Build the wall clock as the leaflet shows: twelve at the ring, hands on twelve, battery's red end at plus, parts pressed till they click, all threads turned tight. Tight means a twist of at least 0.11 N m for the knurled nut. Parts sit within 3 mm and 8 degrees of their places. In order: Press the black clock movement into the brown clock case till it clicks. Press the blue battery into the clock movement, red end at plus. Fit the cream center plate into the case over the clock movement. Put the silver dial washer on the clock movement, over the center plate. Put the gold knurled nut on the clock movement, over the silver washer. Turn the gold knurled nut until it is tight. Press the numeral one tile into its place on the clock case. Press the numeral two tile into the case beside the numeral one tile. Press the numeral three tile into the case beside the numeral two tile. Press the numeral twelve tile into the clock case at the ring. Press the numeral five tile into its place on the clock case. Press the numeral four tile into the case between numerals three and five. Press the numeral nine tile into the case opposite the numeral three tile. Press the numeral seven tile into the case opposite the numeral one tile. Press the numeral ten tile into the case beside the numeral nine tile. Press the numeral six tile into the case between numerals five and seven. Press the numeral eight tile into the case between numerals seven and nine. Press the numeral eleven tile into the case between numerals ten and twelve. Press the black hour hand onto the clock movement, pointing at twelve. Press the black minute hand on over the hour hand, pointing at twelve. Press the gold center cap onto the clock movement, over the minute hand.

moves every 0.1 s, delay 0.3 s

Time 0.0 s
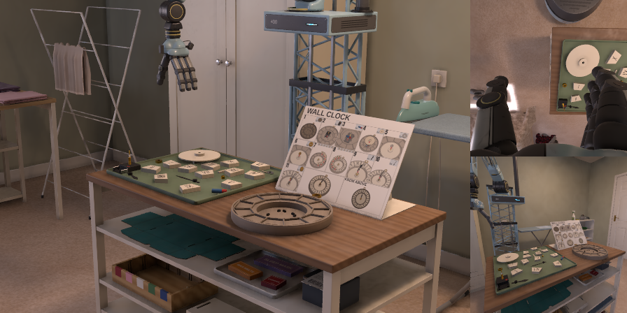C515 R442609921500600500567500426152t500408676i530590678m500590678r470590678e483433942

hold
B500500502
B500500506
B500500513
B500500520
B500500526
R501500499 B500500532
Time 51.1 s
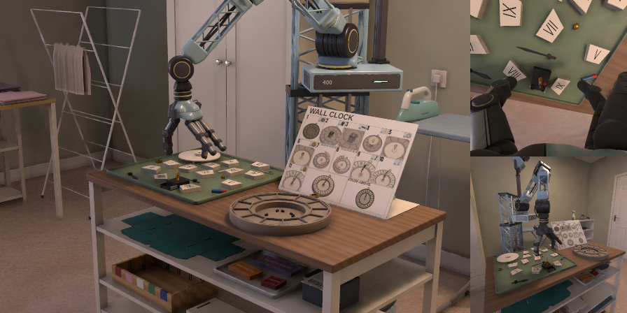C515 R457651805505600497586494449116t500427676i530625657m500566678r470625657e536505833

R497505499t500509500m500489500
Rt500509500m500489496
Rt500509500m500488491
R501500500t500509500m500488487
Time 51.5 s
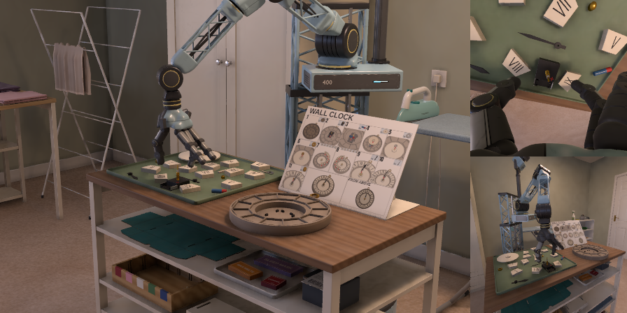C515 R453656803506600496586493449094t500435676i530625657m500552678r470625657e531511833

Rt500509500m500489486
Rt500509499m500490490
Rt500510496m500490495
Rt500511490m500490498
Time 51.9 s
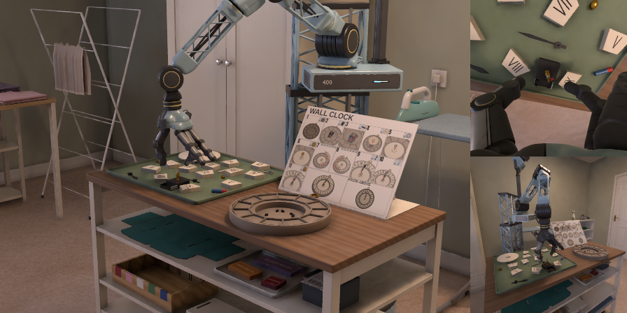C515 R453656803505600496586493449069t500444676i530625657m500536665r470625657e531510833

Rt500511486m500494499
Rt500511485m500495500
Rt500510490m500496500
Rt500509495
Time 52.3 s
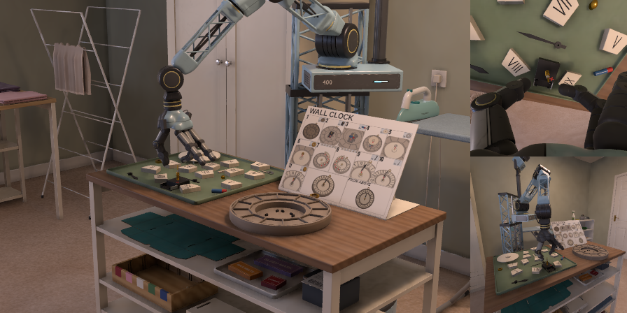C515 R453656803505600496586493449044t500458668i530625657m500526660r470625657e531510833

Rt500507499
Rt500506500
Rt500505501
Rt500502500m500498499
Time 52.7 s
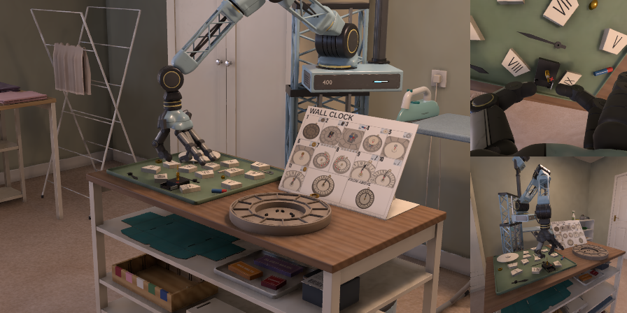C515 R453656803505600496586493449030t500469657i530625657m500522660r470625657e531510833

Rt500506498i500498502m500490496r500497502
Rt500502500i500500499m500501500r500499500
R501504501t500503499i500499500m500498499
R502513502t500501501i500502498m500505502r500502498e499509495
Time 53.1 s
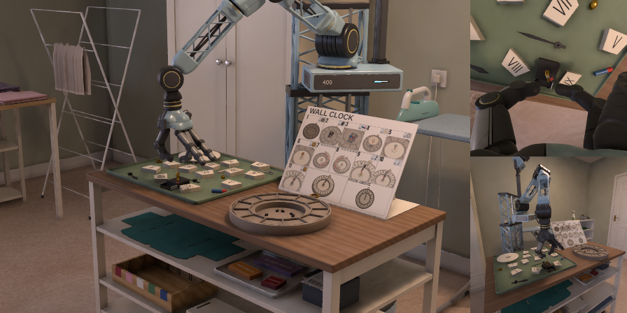C515 R453656803505600496586493449023t500473658i530624657m500519659r470624658e531510833

R502520502i500505496r500502499
R501523501i500505496
R500521501t500503500m500499501
R501518500t500502499i500499500m500498499r500498502
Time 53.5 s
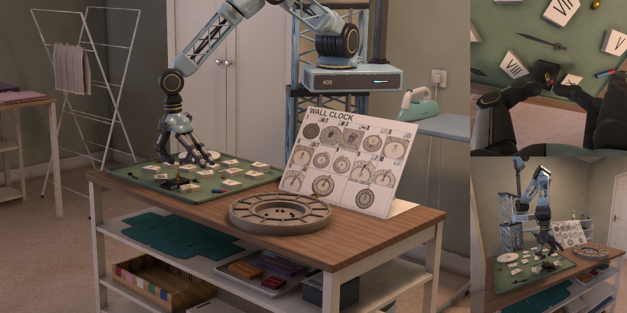C515 R454661803506600496586493449021t500476658i530622660m500520659r470625657e531514831

R500512500t500501500i500500499m500499500r500499500
R500508501
R500504501t500501499i500502498m500498499r500499501
Rt500501500i500505496m500500501r500503497
